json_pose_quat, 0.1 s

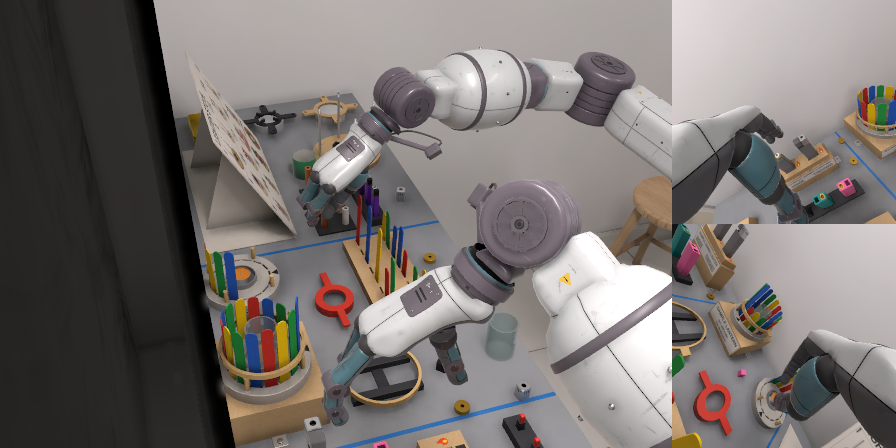R 811 -571 192, 31 -21 -93, 86 49 17, 7, tips 21 39 153, 24 78 155, 9 55 93. L 857 -54 331, 0 0 -100, -100 0 0, 119, tips 22 14 152, 30 -130 154, 6 -130 154. Base. Camera 1068 451 975, -21 -77 -61, -96 27 -1
{"right": {"position": [0.811, -0.571, 0.192], "rotation": [0.187, 0.506, 0.842, -0.010], "gripper": 0.007, "thumb": [0.021, 0.039, 0.153], "index": [0.024, 0.078, 0.155], "middle": [0.009, 0.055, 0.093]}, "left": {"position": [0.857, -0.054, 0.331], "rotation": [0.001, 0.707, -0.707, 0.000], "gripper": 0.119, "thumb": [0.022, 0.014, 0.152], "index": [0.030, -0.130, 0.154], "middle": [0.006, -0.130, 0.154]}, "base": [0.000, 0.000, 0.000]}

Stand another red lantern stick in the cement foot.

{"right": {"position": [0.755, -0.567, 0.199], "rotation": [0.182, 0.577, 0.796, -0.029]}, "left": {"position": [0.858, -0.054, 0.331], "rotation": [0.000, 0.708, -0.707, 0.000]}}
